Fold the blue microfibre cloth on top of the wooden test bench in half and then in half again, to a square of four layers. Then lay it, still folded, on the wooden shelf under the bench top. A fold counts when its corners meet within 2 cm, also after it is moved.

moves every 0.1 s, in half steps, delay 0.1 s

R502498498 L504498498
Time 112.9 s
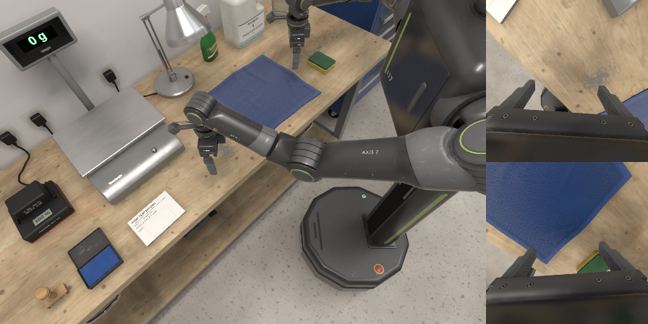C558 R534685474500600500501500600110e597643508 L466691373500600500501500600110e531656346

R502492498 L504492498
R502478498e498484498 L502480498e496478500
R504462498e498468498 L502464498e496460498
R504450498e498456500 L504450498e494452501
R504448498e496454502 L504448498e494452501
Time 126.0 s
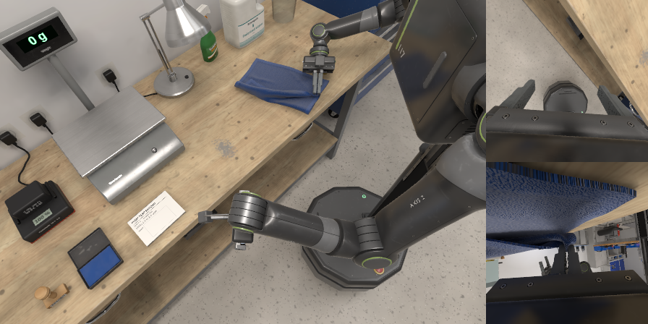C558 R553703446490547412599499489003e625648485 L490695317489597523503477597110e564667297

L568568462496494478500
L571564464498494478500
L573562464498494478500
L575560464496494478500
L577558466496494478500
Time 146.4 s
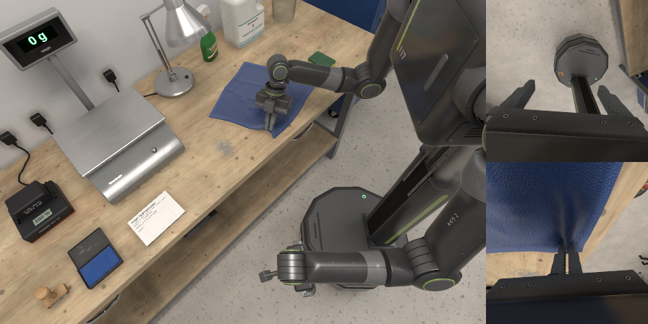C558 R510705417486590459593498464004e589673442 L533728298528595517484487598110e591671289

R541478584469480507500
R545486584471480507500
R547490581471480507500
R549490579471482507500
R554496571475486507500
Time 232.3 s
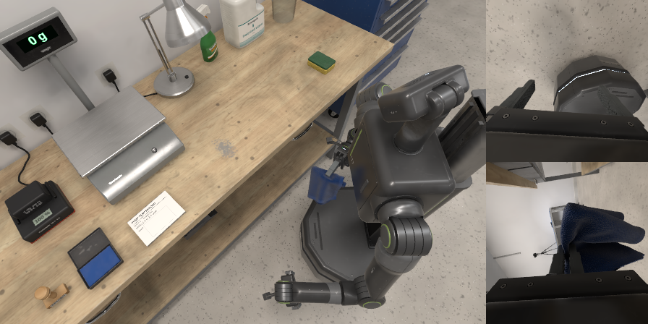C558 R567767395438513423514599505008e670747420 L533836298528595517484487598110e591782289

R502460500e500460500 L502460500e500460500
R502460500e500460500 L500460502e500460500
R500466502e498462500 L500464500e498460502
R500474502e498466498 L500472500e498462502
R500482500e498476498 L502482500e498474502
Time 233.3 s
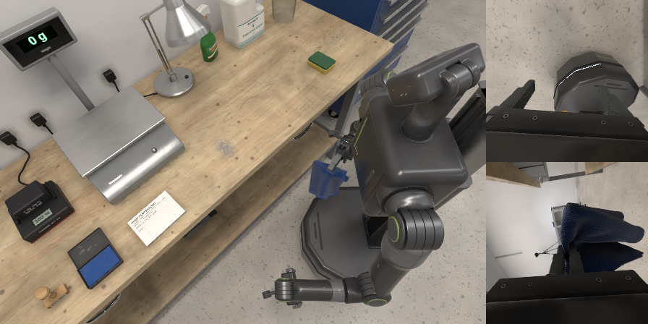C558 R567758395438513423513599505008e670735420 L533826298528595517484487598110e590769289

hold
R502494500 L502494500
R502486500e500486500 L502486500e500486500
R502476502e500476502 L500476500e498476500
R500470502e500470502 L500470500e498468500
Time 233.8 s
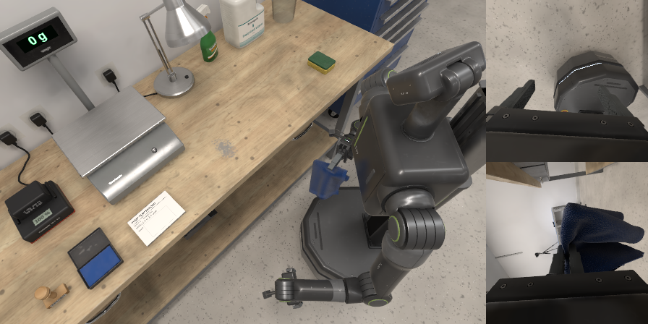C558 R567754395438513423513599505008e670732420 L533823298528595517484487598110e591767289

R500464502e500464500 L500464502e498464500
R500456500e500458500 L500456500e500460500
R502450500e502456500 L500448500e500458498
R502448500e502456500 L502448500e500458498
R502454502e500458502 L502456500e500460500
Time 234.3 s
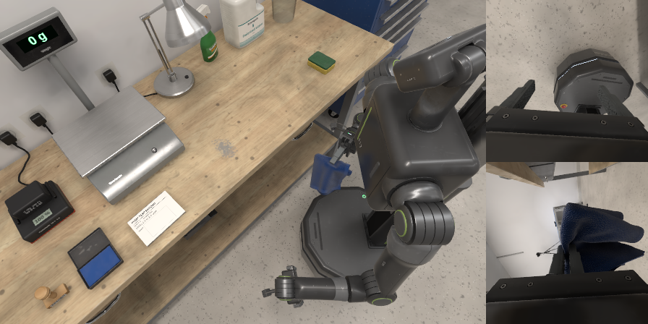C558 R567741395438513423514599505008e670721420 L533810298528595517484487598110e591756289

R500458502e500460502 L502460502e498460500
R500460500e500460500 L500458502e498460500
R500458500e500460498 L500458500e498460500
R502456500e500460500 L500456500e498460498
R502460502e500460500 L502458500e500460500
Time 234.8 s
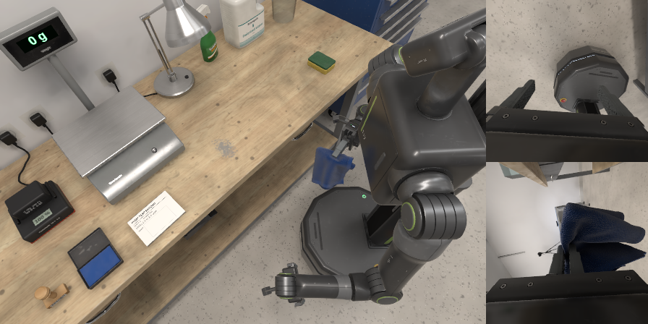C558 R567731395438513423513599505008e670710420 L533800298528595517484487598110e591745289

R502458502e500460502 L502458500e500460500
R500460502e500462500 L500460502e500460500
R500462500e500462500 L500460502e498460500
R500462500e500460498 L500462500e498460500
R502458500e500460500 L502458500e500460500
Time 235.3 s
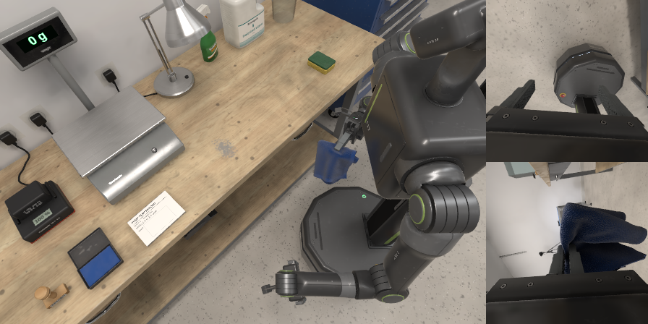C558 R567720395438513423514599505008e670699420 L533789298528595517484487598110e591734289

R502458502e500460500 L502458500e500460500
R502460502e500460500 L502462502e498460500
R500460502e500460500 L500460502e498460500
R500458500e500460500 L500456502e498460500
R502460500e500460500 L500460500e498460500
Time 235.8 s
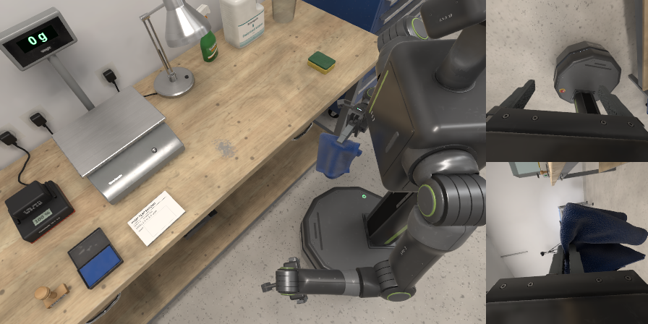C558 R567708395438513423513599505008e670688420 L533777298528595517484487598110e591723289

R502460500e500460500 L502462500e500460500
R502458502e500460500 L502458500e500460500
R500458502e500460500 L502458500e500460500
R500460502e500460500 L500460502e498460500
R500460500e500460500 L500458502e498460500
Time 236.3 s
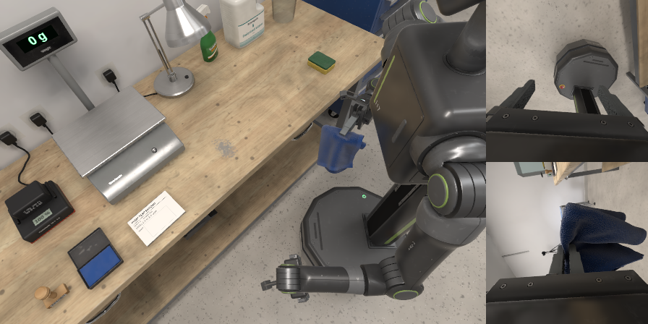C558 R567698395438513423514599505008e670677420 L533767298528595517484487598110e591711289

R502458500e500460500 L500456502e498460500
R502458502e500460500 L502460500e500460500
R502462502e500460500 L502464500e500460500
R502470502e498462498 L502470500e498460502
R500478500e498470498 L500476502e498468502
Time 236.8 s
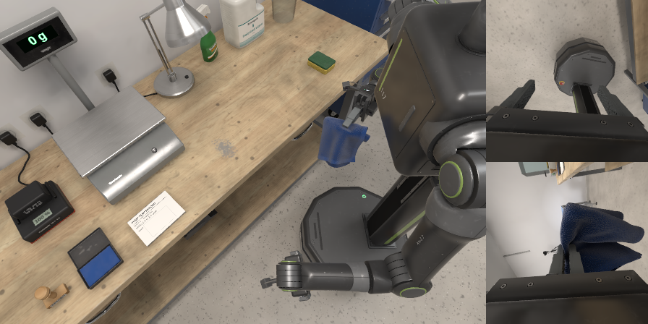C558 R567688395438513423513599505008e670666420 L533757298528595517484487598110e591700289

R500486500e498484498 L500484502e498482502
hold
hold
R502496502
hold
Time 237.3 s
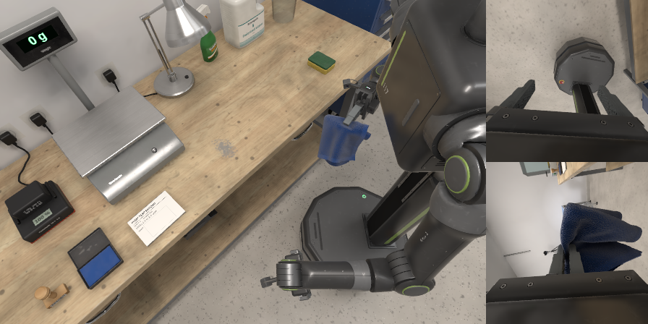C558 R567687395438513423513599505008e670664420 L533755298528595517484487598110e591698289

hold
hold
hold
hold
hold
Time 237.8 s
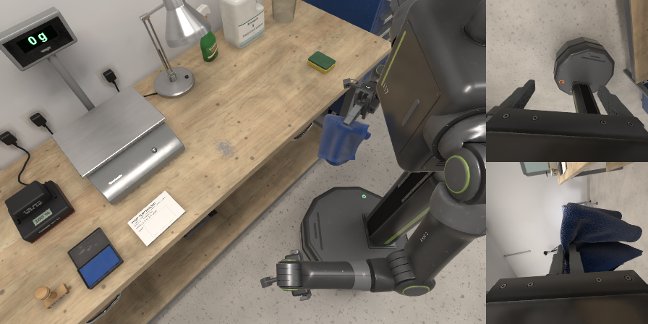C558 R567686395438513423513599505008e670663420 L533755298528595517484487598110e591698289

hold
hold
hold
hold
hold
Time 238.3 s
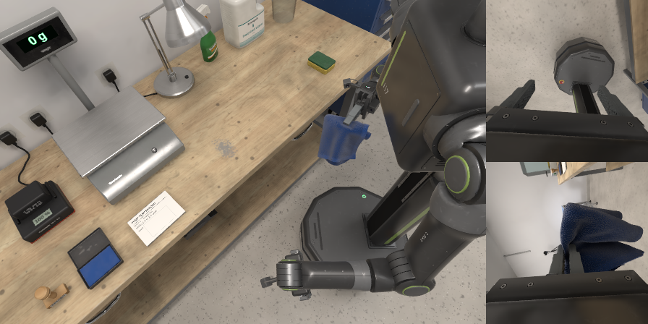C558 R567686395438513423513599505008e670663420 L533755298528595517484487598110e591698289

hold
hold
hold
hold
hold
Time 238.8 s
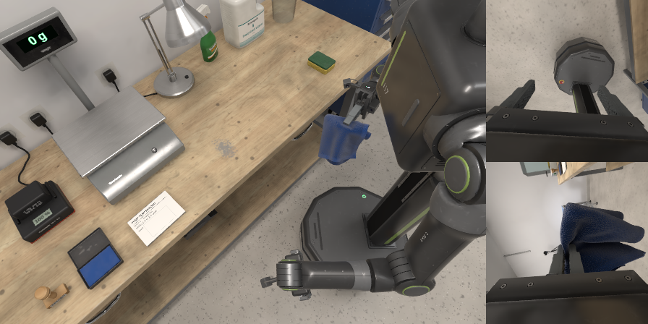C558 R567686395438513423513599505008e670663420 L533755298528595517484487598110e591698289

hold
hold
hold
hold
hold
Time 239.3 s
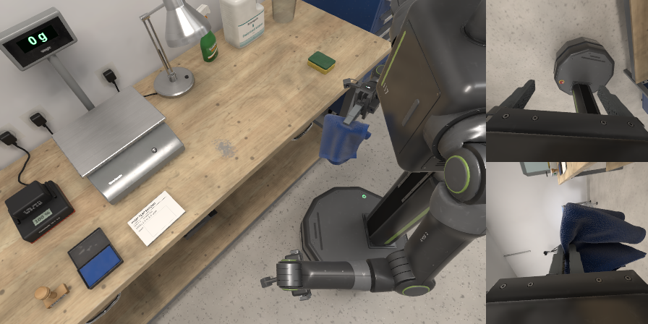C558 R567686395438513423513599505008e670663420 L533755298528595517484487598110e591698289

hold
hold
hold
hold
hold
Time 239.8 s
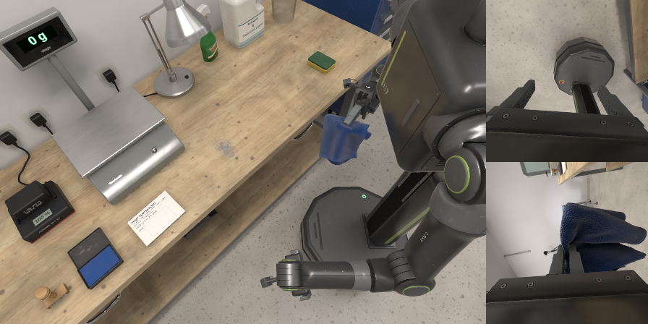C558 R567686395438513423513599505008e670663420 L533755298528595517484487598110e591698289

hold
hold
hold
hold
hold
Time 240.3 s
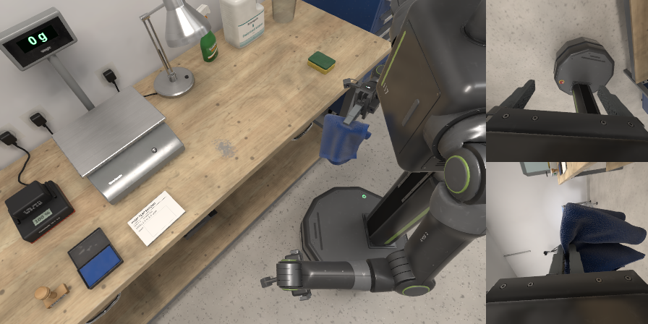C558 R567686395438513423513599505008e670663420 L533755298528595517484487598110e591698289

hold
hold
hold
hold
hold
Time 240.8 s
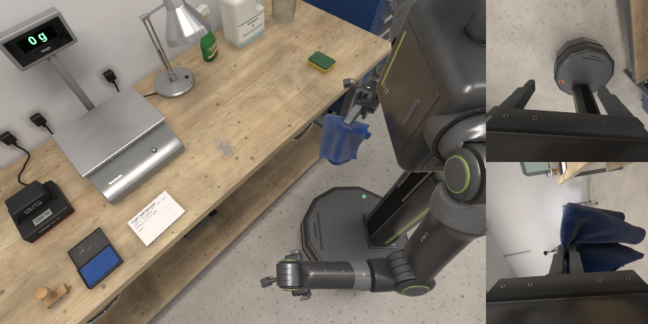C558 R567686395438513423513599505008e670663420 L533755298528595517484487598110e591698289

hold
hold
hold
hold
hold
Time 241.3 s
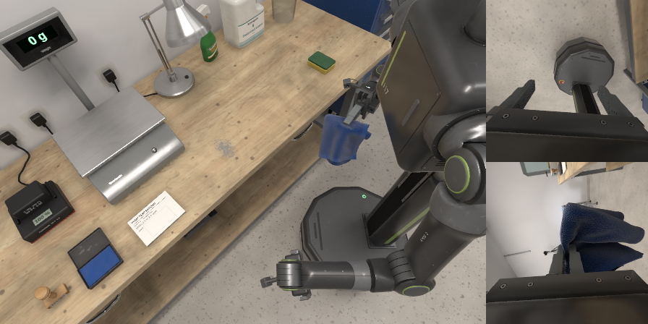C558 R567686395438513423513599505008e670663420 L533755298528595517484487598110e591698289

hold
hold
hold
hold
R496498496498498500500 L500500500500500500460
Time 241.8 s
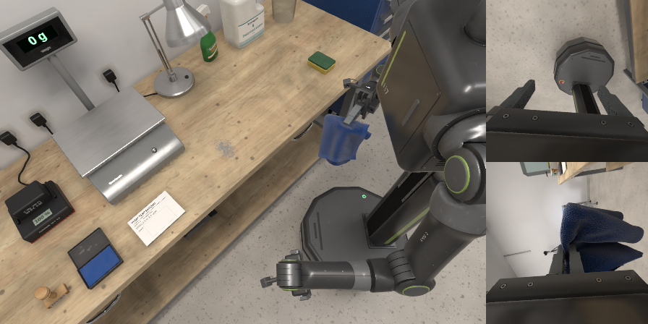C558 R567686395438513423514599505008e670663420 L533755298528595517484487598110e591698289

R468494481494488501500 L500500500500500500460
R438490462492478501500 L500498502500500500460
R423488454498474502500 L500498502
R423486454506472501500 L500500500500500500464
R427486456507472493500
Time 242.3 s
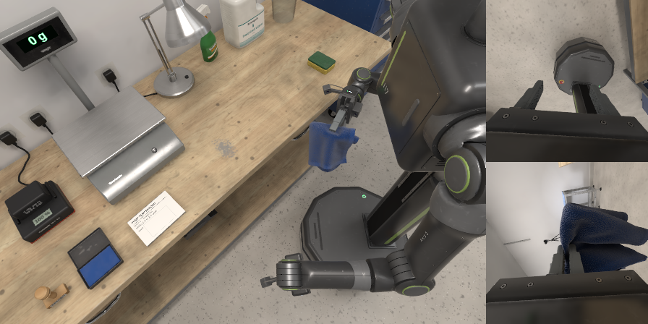C558 R549684384456513411512599508008e647685418 L533755298528595517484487598070e590698289

R431488459505472487500
R433488461500474484500 L502498502
R433488461496474482500
R431486459497472488500
R427486458502472498500
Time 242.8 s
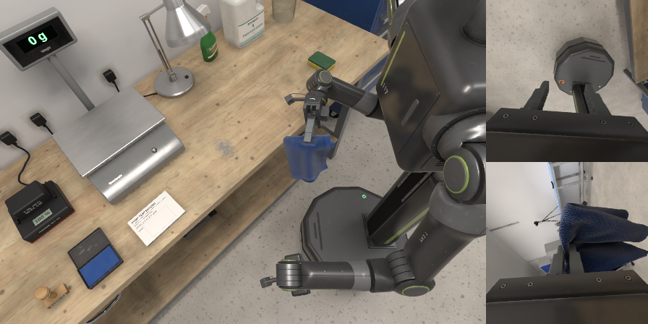C558 R531681374481516403522597512008e609699417 L533755298528595517484487598060e591698289

R427488458504472504500
R427490458505474506500
R429490457499476506500
R431492457492480505500
R431494459494482505500
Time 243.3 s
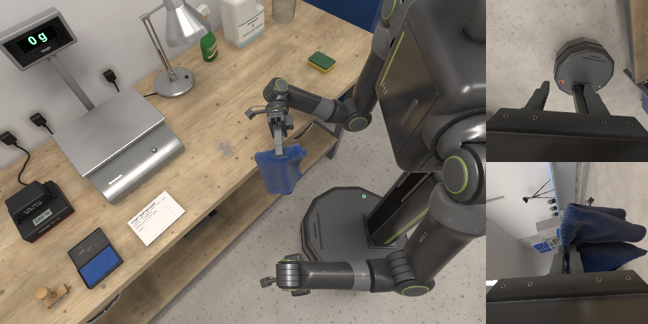C558 R511679361504516401514598516008e576698415 L533755298528595517484487598060e591698289

R431496459501482506500
R431498457505482506500
R433498459509482507500 L498494502502498500500
R438496462517482508500 L480472504511494507500
R442498466525484511500 L458448505522490516500
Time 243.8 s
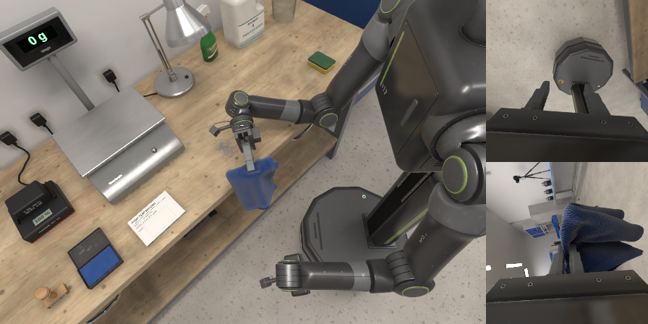C558 R491678350521522405506597524008e549686413 L531753298526594521483483597060e590697287

R448498469530486515500 L450436505526488519500
R453498473530486517500 L448434506526486519500
R449500477528486519500 L449434508528486517500
R446506484528486521500 L449434508528488517500
R453518509526490519500 L446434506526488519500
